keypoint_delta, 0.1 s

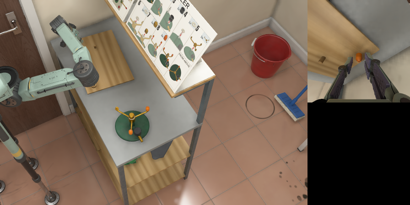R -400 1564 1379, 19 90 39, -90 0 43, 33. Base. Camera 1601, 1 85 53, 100 -2 0

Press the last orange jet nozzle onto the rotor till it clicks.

R500499500471500514529500486 B500500500
